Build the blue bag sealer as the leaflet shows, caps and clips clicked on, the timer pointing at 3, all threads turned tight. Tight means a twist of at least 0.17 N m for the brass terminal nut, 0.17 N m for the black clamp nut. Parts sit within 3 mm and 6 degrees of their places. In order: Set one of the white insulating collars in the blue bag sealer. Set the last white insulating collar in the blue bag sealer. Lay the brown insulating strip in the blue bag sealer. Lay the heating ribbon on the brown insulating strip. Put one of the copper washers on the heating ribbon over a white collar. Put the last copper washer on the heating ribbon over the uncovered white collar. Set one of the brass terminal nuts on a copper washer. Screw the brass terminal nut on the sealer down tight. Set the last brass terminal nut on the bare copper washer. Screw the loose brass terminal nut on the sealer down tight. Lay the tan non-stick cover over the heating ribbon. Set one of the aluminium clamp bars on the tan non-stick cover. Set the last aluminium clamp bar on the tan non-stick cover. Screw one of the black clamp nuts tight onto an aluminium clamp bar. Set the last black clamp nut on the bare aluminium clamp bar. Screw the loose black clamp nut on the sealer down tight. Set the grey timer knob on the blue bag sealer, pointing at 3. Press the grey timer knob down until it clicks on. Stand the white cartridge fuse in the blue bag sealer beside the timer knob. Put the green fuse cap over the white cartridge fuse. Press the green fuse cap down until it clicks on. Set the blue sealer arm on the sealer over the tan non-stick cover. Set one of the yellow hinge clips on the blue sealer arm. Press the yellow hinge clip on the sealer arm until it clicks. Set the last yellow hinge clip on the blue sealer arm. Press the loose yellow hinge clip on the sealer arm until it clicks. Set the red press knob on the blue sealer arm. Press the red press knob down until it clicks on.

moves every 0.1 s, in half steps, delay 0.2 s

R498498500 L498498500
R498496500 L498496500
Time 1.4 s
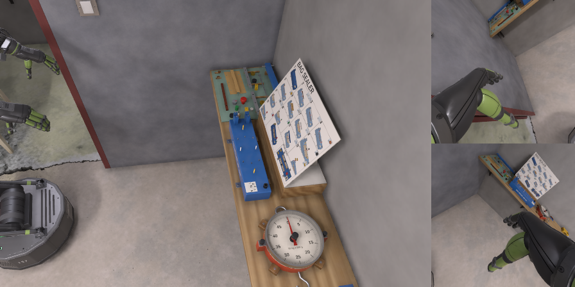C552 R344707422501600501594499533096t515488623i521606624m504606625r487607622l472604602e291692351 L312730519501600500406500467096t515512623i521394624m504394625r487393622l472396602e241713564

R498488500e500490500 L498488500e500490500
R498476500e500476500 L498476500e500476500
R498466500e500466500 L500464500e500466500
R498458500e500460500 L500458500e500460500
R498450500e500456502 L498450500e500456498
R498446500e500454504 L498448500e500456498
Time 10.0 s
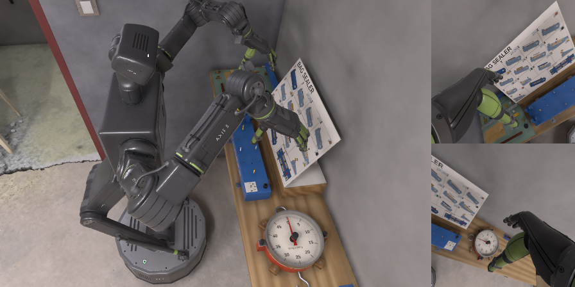C552 R544656373501600500600499506096t515488623i521606624m504606625r487607622l472604602e473641319 L540679475500600499400500494096t515512623i521394624m504394625r487393622l472396602e484661538

Li497500500m500539491r500528499l501515506
Li495500500m501557468r501560478l505546502
Li495500500m502547454r502559452l507563478
Lm502523459r504535447l506548454
Ll503520458
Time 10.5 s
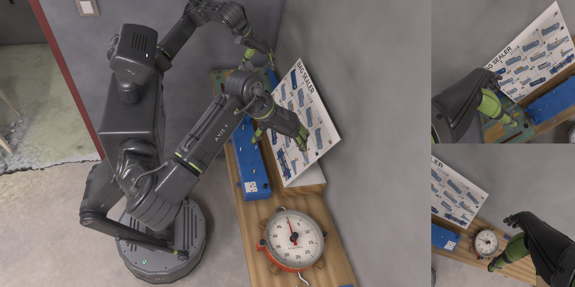C552 R544656373501600500600499506096t515488623i521606624m504606625r487607622l472604602e473641319 L540679475500600499400500494083t515512623i518395624m504433615r486425619l473414609e485661538

Lr500500488l500500479
Lr500500497l500498494
Ll500499497
R496500496 L498502502500502500500t500490502i500516502l501500497
R489500487 L500510508498506500500t500488502i500517502
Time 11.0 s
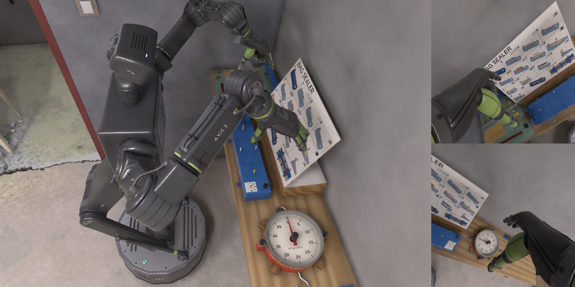C552 R544656373501600500600499506096t515488623i521606624m504606625r487607622l472604602e473641319 L540679475500600499400500494072t515512623i515395624m506456574r490460567l478461562e485661538

R478502471 L501526516498514500500t500488501i500515501
R465506450 L503544524496524500500t500490500i500511500
R456510433 L504556530494532500500t500491500i500511500
R452512421 L504562534494536502500t500490500i500511500
R455514415 L506564536494536502500t500490500i500511500
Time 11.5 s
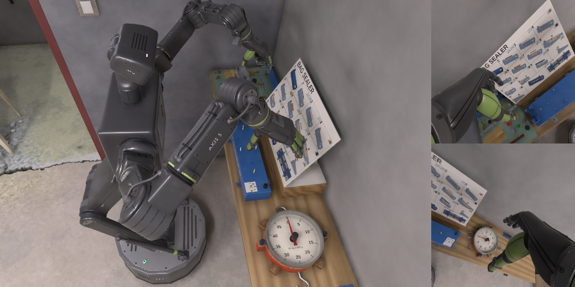C552 R538658364501600501600499506096t515488623i521606624m504606625r487607622l472604602e467647311 L541686479500600497400500508046t515497625i515416626m506456574r490460566l479461560e480671545

R461516412 L508564536492536502500t500491500i500512500
R465516410 L508566536492536502500t500492500i500506500
R471516408 L508566536494538502500t500491500i500505500
R477514409e485560473 L506564536496538502500t500490500
R483514407e491556479 L508564536496536504500t500491498i501512497m500500499r500500499
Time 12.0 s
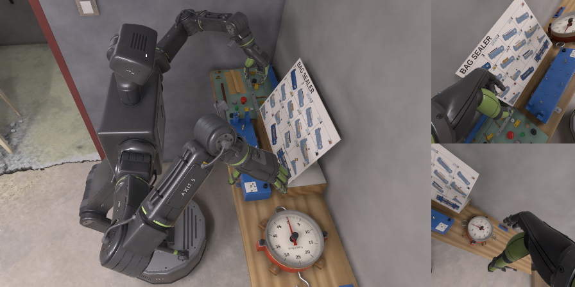C552 R528662343501600501600499506096t515488623i521606624m504606625r487607622l472604602e459660301 L543703488497600492408500538026t515484625i515431626m506456574r490460566l479461560e473683552

R491516409 L508566536494536504500t500497499i500501499m500501500r500499500e490522505
R495514416 L508566536494536504500t500498500
R498510432 L508564536496536504500m500500501
R499506454498500500500 L506566536496538504500
R499502476 L506566536496538504500
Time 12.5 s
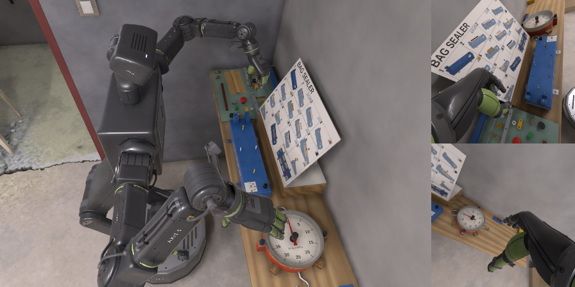C552 R525667318501600501600499506096t515488623i521606624m504606625r487607622l472604602e456675295 L546721498490599489426500567013t515475624i516435625m506457574r490460566l479461559e469690554

R498500492 L508566536498538504500
R498498500 L508566536498538504500
L508564534498536506500
L508564534498536506500
L508562532498536506500
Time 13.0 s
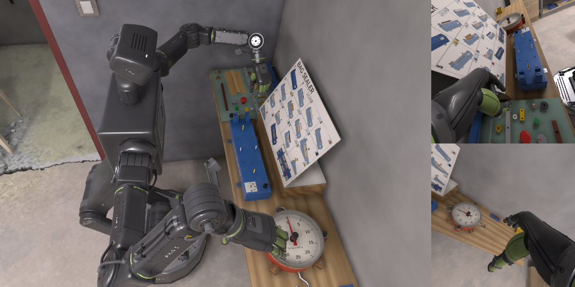C552 R525668311500600500600500506096t515488623i521606624m504606625r487607622l472604602e455677294 L549739507482598490454500589014t515474625i515433625m506456575r490459566l479461559e476698551

L506562530500532504500e546518464
L503560522500524502500
L501554514500516502500
L500544508
L498528502502502500500
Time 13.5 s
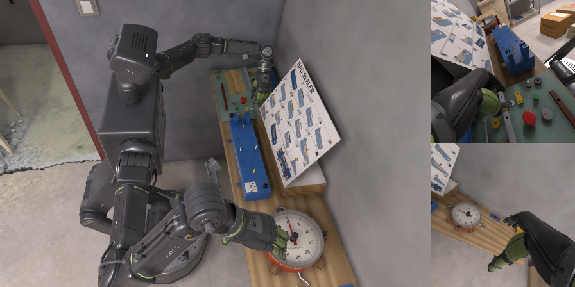C552 R525668311500600500600500506096t515488623i521606624m504606625r487607622l472604602e455677294 L551757516475597495482501598014t515474625i515433625m506456575r490459566l479461559e488704542

hold
L498500502
hold
hold
hold
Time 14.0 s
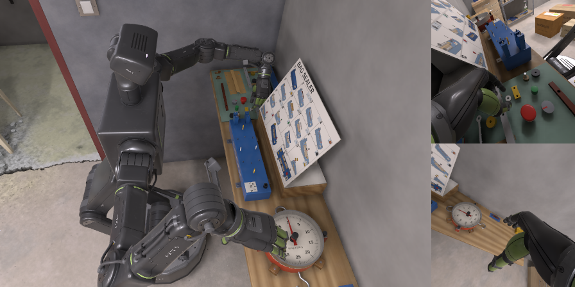C552 R525668311500600500600500506096t515488623i521606624m504606625r487607622l472604602e455677294 L551764516474597496486500599014t515474625i515433625m506456575r490459566l479461559e490707540

hold
R496496502 L498496500
R496494502
hold
L498498502
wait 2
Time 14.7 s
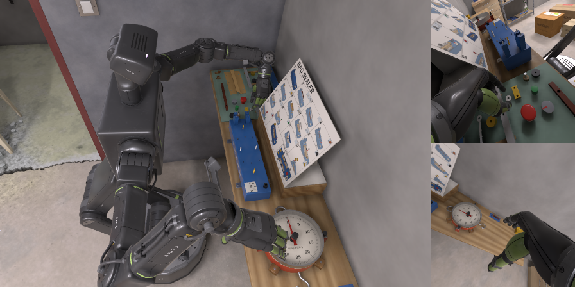C552 R525668311500600500600500506096t515488623i521606624m504606625r487607622l472604602e455677294 L551764516474597496486500599014t515474625i515433625m506456575r490459566l479461559e490707540

L498500500
L498504500
L496508500
L496510498
R498498502 L498510498500498498500
L498510498
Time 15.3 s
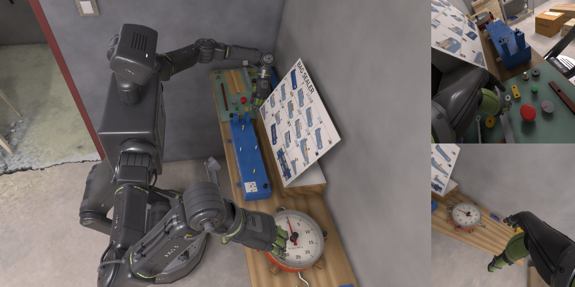C552 R525668311500600500600500506096t515488623i521606624m504606625r487607622l472604602e455677294 L551765516474597496486500599014t515474625i515433625m506456575r490459566l479461559e490708540

L498510500
L498512500
L498514500
L498512500
L498506500
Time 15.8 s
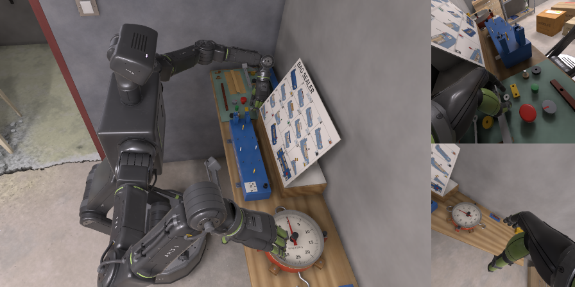C552 R525668311500600500600500506096t515488623i521606624m504606625r487607622l472604602e455677294 L551769516475597496485500599014t515474625i515433625m506456575r490459566l479461559e490709540

hold
hold
Lt500494500i500502501
L498498502i500503501
Lt500494500
Lt499495500i500506500
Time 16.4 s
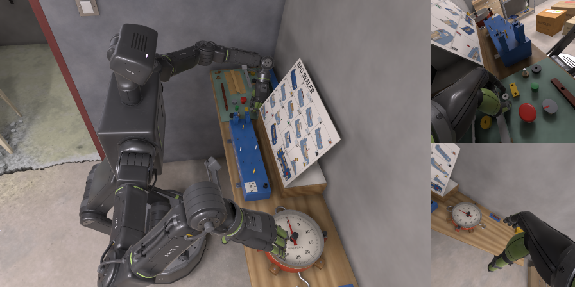C552 R525668311500600500600500506096t515488623i521606624m504606625r487607622l472604602e455677294 L551770516475597496485500599011t515471625i515433625m506456575r490459566l479461559e490710539

Lt499495500i500507500
Lt500495500i501507500
Lt500498499i500504499
Lt501496498i501505498m500500498r500500498l500500499
Lm500500497r500500497l500500498
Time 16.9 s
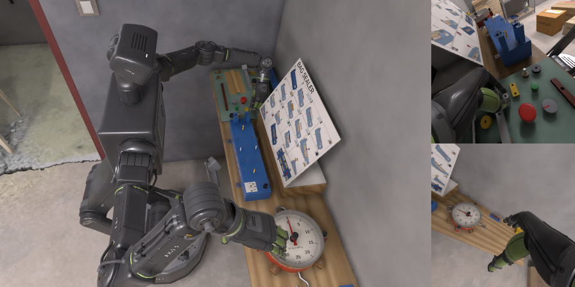C552 R525668311500600500600500506096t515488623i521606624m504606625r487607622l472604602e455677294 L551770516475597496485500599003t515466625i516439627m506456575r490459566l479461559e490710539

L498500500i500503499m500500497l500500497
Li500503499m500500497r500500497
hold
hold
L498488500
L498476502
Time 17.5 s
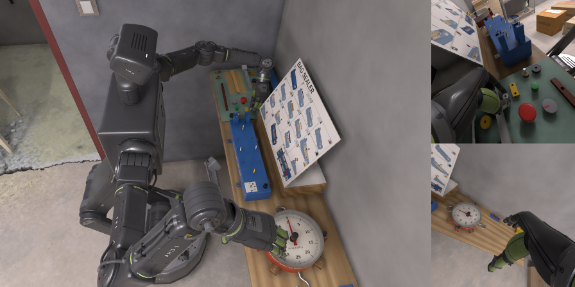C552 R525668311500600500600500506096t515488623i521606624m504606625r487607622l472604602e455677294 L551770516475597496485500599003t515466624i515440626m507456571r490459562l479461556e490710539

L498454502
L496436500e495470512
L491422489498498500500e485462519
L483420475498496500500
L470426454500494500500
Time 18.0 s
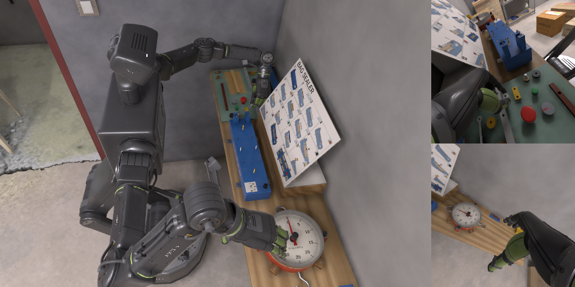C552 R525668311500600500600500506096t515488623i521606624m504606625r487607622l472604602e455677294 L551761516475597496485500599003t516466624i515440626m507456570r490459562l479461556e489706541

L461434438500492500500
L458450424500490500500
L463460414498488500500
L471476406498488500500e496490504
L479488403498490500500e510490495
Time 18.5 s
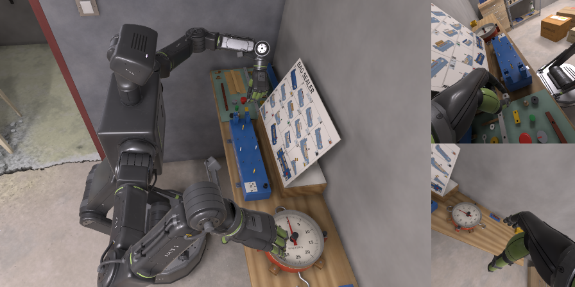C552 R525667311500600500600500506096t515488623i521606624m504606625r487607622l472604602e455677294 L543743502476597495479500598003t516466624i515440626m507456570r490459562l479461556e481700548

L485496407498490500500
L487502417500492500500
L489518443500494500500t499496499m500500499l500499499
L494532472
L497536490
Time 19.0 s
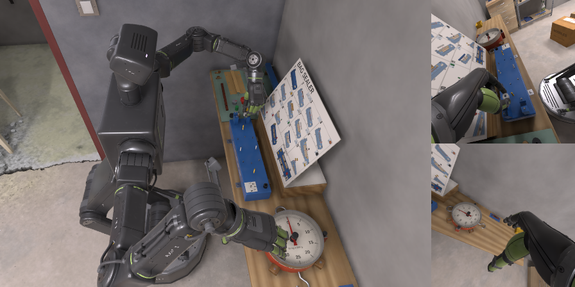C552 R525668311500600500600500506096t515488623i521606624m504606625r487607622l472604602e455677294 L537740476476597492470500595003t516466624i515440626m507456570r490459562l479461556e483698547

L498530500
L498516504
hold
hold
hold
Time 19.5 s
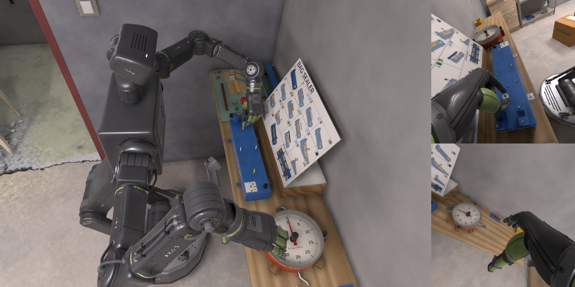C552 R525668311500600500600500506096t515488623i521606624m504606625r487607622l472604602e455677294 L537748472476597492468500595003t515466624i515440626m507456570r490459562l478460555e484701546

L496502502
L496506502
L496504502
hold
hold
L498502502
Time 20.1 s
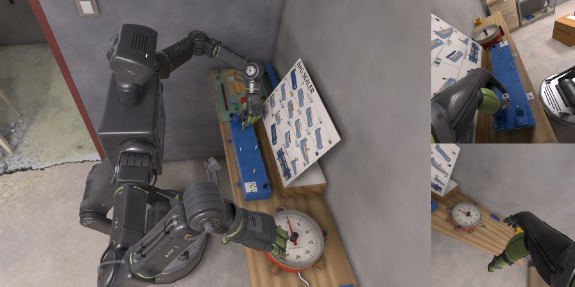C552 R525668311500600500600500506096t515488623i521606624m504606625r487607622l472604602e455677294 L536749472476597492468500595003t515466624i515440626m507456570r490459562l478460555e484702546

L498506502
L498512502
L498518500
L498522500
L496524502
